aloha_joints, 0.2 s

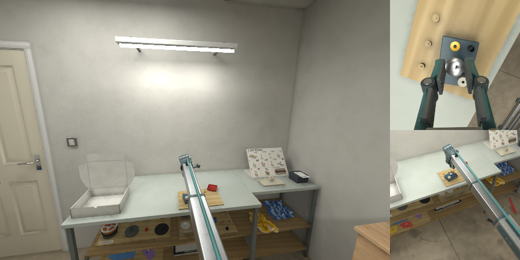R joints 5 98 277 277 -15 -92 -111, 1068 -145 136, 8 -27 -96, -97 -26 0, 27. Torso joints 519. Base. Camera 44 143 765, 94 -29 -18, -29 -96 0
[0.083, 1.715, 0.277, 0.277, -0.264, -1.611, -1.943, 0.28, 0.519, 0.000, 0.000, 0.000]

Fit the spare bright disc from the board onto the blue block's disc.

[0.064, 1.713, 0.277, 0.277, -0.276, -1.646, -1.808, 0.22, 0.519, 0.000, 0.000, 0.000]
